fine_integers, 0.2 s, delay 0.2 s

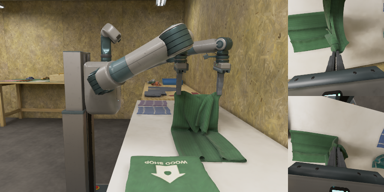R 472 -100 1044, 0 10 -99, 0 99 10, 4. L 694 -104 1044, 0 10 -99, 0 99 10, 4. Base. Camera 293 -1242 1206, -1 99 -16, 100 1 0
47192,-9978,104369,29,-31348,-1633,409,69394,-10382,104396,64,31339,1585,396,0,0,0

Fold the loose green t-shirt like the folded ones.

47048,-7570,104398,34,-31351,-1689,0,69247,-7923,104446,77,31331,1613,0,89,-2054,-1
